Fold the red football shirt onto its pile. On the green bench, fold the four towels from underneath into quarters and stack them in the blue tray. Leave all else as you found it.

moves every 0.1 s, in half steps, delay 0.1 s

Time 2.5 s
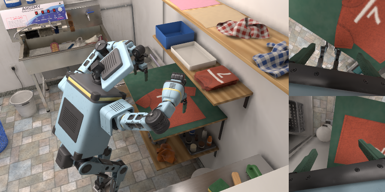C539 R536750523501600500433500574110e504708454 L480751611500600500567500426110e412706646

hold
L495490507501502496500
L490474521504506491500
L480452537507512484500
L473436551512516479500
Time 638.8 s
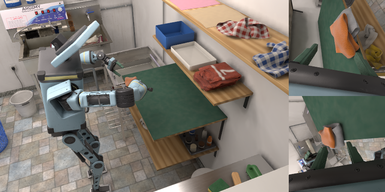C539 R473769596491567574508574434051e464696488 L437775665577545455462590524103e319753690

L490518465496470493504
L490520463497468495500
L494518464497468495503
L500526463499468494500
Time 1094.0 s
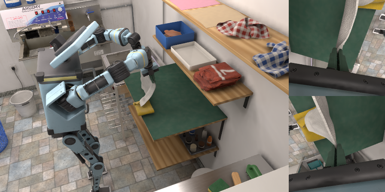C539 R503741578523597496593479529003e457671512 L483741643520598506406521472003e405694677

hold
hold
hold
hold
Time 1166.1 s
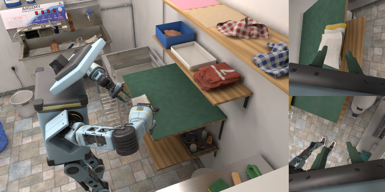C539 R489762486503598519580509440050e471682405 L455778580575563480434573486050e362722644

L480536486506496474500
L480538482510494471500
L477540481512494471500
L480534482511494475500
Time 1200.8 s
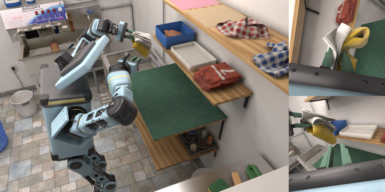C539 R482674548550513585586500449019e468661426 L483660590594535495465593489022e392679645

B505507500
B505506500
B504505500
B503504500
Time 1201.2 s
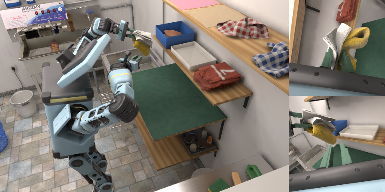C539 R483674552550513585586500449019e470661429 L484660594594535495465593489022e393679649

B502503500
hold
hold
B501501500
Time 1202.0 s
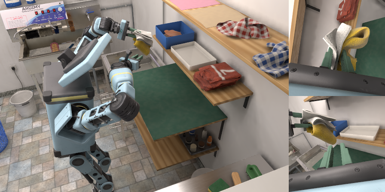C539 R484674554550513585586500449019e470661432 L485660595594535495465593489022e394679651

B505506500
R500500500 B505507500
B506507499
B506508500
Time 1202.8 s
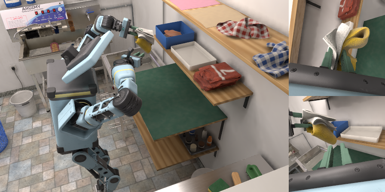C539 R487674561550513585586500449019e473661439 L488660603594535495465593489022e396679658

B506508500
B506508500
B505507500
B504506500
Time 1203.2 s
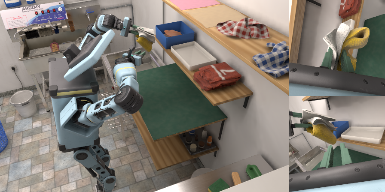C539 R488674565550513585586500449019e474661443 L489660607594535495465593489022e398679663

B504504500
B503503500
B502503500
hold
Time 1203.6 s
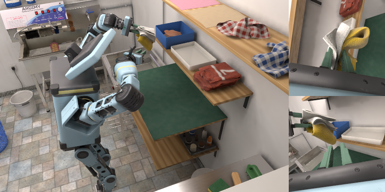C539 R489674568550513585586500449019e475661445 L490660609594535495465593489022e399679665

hold
B501501500
B502502500
B503503500
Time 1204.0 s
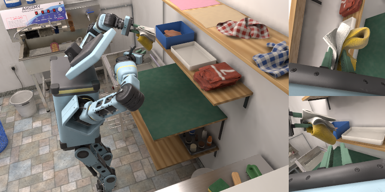C539 R489674568550513585586500449019e475661446 L490660610594535495465593489022e399679666

B503504500
B504505500
B504506500
B505507500
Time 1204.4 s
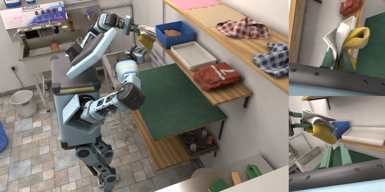C539 R490674570550513585586500449019e476661448 L491660612594535495465593489022e400679668

B506508500
B506508500
B506508500
B506508500
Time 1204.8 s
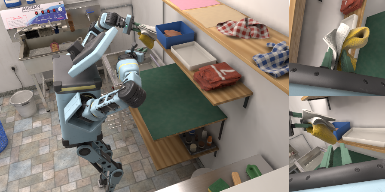C539 R491674574550513585586500449019e477661452 L492660616594535495465593489022e401679672

B506508499
B506508499
B506508500
B506507501
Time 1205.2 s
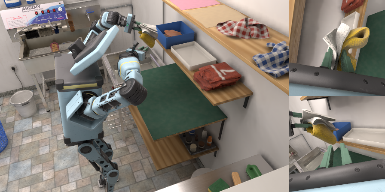C539 R493674578550513585586500449019e479661456 L494660620594535495465593490022e403679676

B505506500
B504505500
B503505500
B503504500
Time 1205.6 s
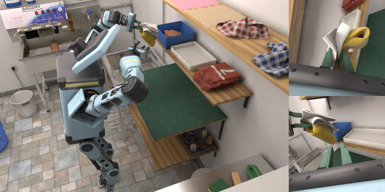C539 R494674582550513585586500449019e480661459 L495660623594535495465593489022e404679679

hold
hold
B500501500
B501502500
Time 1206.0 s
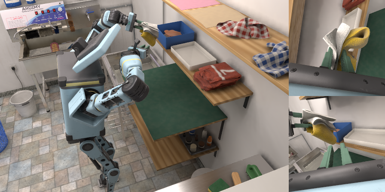C539 R495674583550513585586500449019e481661460 L496660625594535495465593489022e404679680

B502502500
B503503500
B504505500
B504506500
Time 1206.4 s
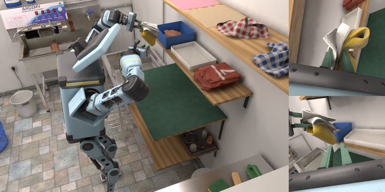C539 R495674584550513585586500449019e481661462 L496660626594535495465593489022e405679681

B505506500
B505507500
B506508500
B506508500
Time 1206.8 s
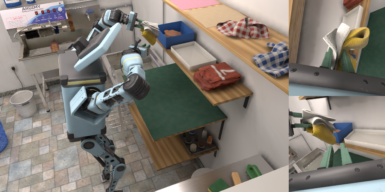C539 R496674587550513585586500449019e482661465 L497660629594535495465593489022e406679685

B506508500
B506508500
B506508500
B506508500
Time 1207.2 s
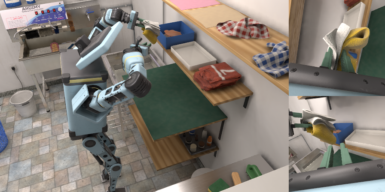C539 R497674591550513585586500449019e483661469 L498660633594535495465593489022e407679689

B506507500
B505507500
B504506500
B504505500
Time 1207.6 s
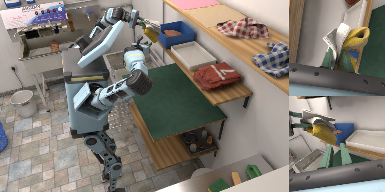C539 R499674595550513585586500449019e485661473 L500660637594535495465593489022e408679693

B503503500
B502502500
hold
B501501500
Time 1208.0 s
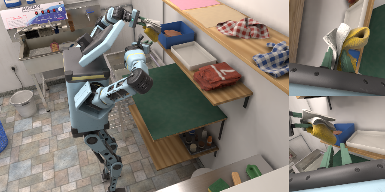C539 R500674597550513585586500449019e486661475 L501660639594535495465593489022e409679695

B501502500
B501502500
B502503500
B504504500
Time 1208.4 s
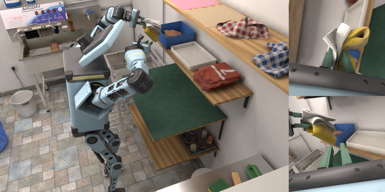C539 R500674598550513585586500449019e486661475 L501660639594535495465593489022e409679695

B504506499
B505507500
L498500502502500498497 B505507500
B506507500
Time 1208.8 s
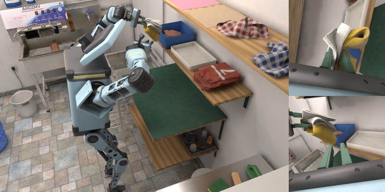C539 R501674600550513585586500449019e487661478 L502660642594535495465593490022e411679698

L500500498500500500497 B506508500
L502498498500500500497 B506508500
B506508500
B506508500
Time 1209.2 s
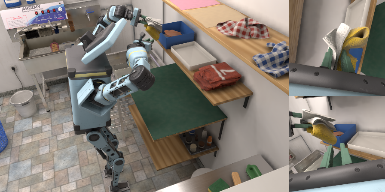C539 R502674604550513585586500449019e488661482 L503660646594535495465593490022e412679702

L500500500500500498497 B506508500
L500500500 B506508500
B505507500
B505506500
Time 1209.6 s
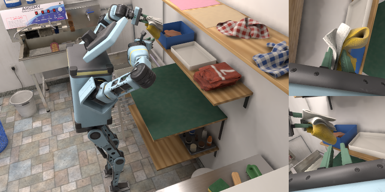C539 R503674608550513585586500449019e490661486 L505660650594534495465593490022e413679706

B504505500
B503504500
B502503500
hold
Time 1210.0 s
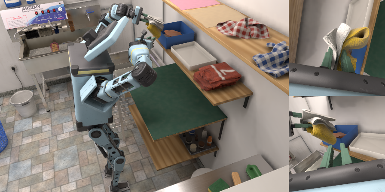C539 R505674611550513585586500449019e490661489 L506660653594535495465593490022e414679709

hold
B501501500
B502502500
B502503500
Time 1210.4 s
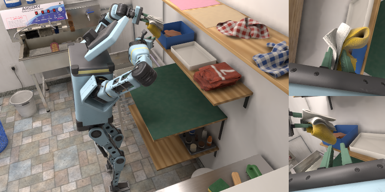C539 R505674612550513585586500449019e491661490 L506660653594534495465593490022e415679709

B503504500
B504505500
B505506500
B505507500
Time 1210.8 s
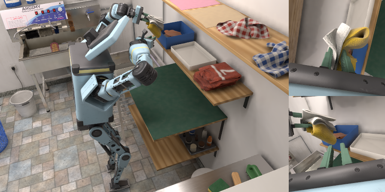C539 R505674614550513585586500449019e491661491 L506660655594534495465593490022e415679711

B505507500
B506508500
B506508499
B506508499
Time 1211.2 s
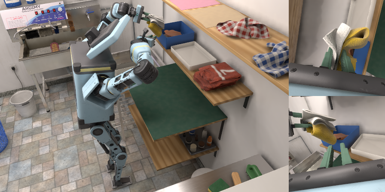C539 R507674617550513585586500449019e493661495 L508660659594534495465593490022e417679715

B506508500
B506508500
B506508500
B506507500
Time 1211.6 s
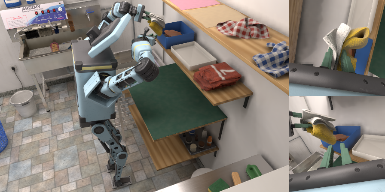C539 R508674621551513585586500449019e494661499 L509660663594535495465593490022e418679719

B505506500
B504506500
B504505500
B503504500
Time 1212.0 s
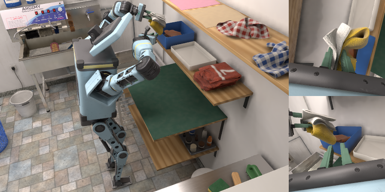C539 R510674625551513585586500449019e495661503 L511660666594535495465593490022e419679723

hold
B501501500
B501501500
B503503500
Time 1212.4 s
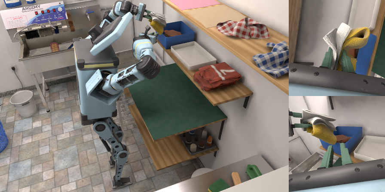C539 R510674626551513585586500449019e496661504 L511660668594535495465593490022e420679724

B504505500
hold
hold
hold
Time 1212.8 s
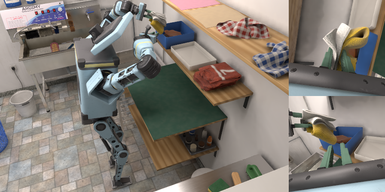C539 R511674628551513585586500449019e496661506 L512660670594535495465593490022e421679726

hold
hold
hold
L500500502500500500500
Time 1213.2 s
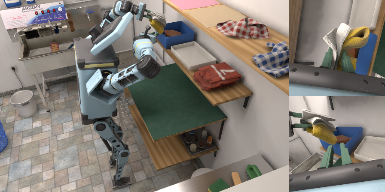C539 R510674628551513585586500449019e496661506 L511659669594534495465593490022e421679726

hold
hold
L500500500
hold
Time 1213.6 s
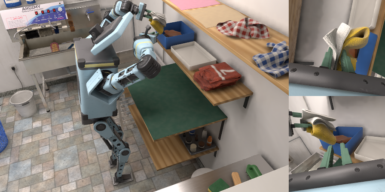C539 R511674628551513585586500449019e496661506 L511660669594535495465593490022e421679725

hold
hold
hold
hold
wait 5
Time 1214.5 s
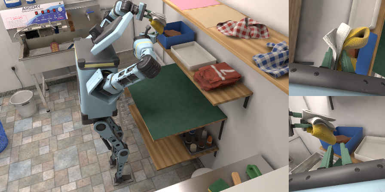C539 R511674628551513585586500449019e496661506 L512660669594535495465593490022e421679726

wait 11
L505496503501500496500
L510492506502500491500
L517490511503500487497
L523488513504500483497
L528488516505500485497
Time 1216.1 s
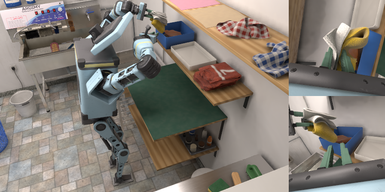C539 R511674628551513585586500449019e496661506 L514658671595530495469595491022e421680726

L530492516504500491497
L532496513501500496497
L536500512500500498497
L538502514500500498497
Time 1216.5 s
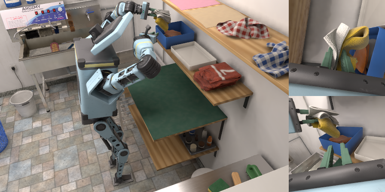C539 R511674628551513585586500449019e496661506 L520657674597524496476597493022e423682726

L538502514502500498497
L536504514500500498497
L536506512498498500497
R502500508498504500500 L536508512498500502497
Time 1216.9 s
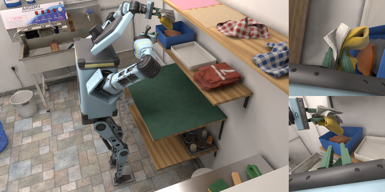C539 R511674628551513585586500449019e496661506 L528658677597524496476597493022e427683725

R505500515497506503500 L537510510499500504500e516496490
R508502527495510505500 L536512514499500506497e516494490
R512504534493514506500 L536510512499500504497
R515508538494514508500 L536514512497500505497
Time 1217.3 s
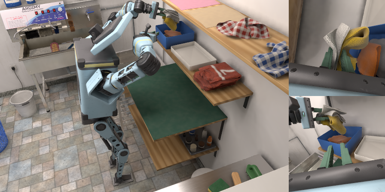C539 R512674631554516583584501445019e496658510 L536660679596528496472596492022e430683723

R513502538494514508500 L535510511499500504497
R512502536493516506500e487472558 L535512511499500506500
R512502536493516506500e484472557 L535516511497500507497
R512504536491514506500 L533516511497500505497
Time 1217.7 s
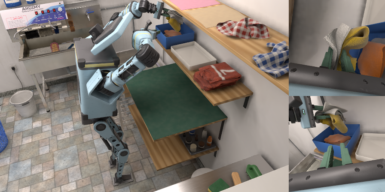C539 R515675639562523575577502436019e495653523 L544663682595532495467594491022e435683720

R512504536491514506500 L535518511499500504497
R512504536494514508500 L535518511499500506497
R512504534494514508500 L533518509497500507497
R512504534493514506500 L526514506497498505497
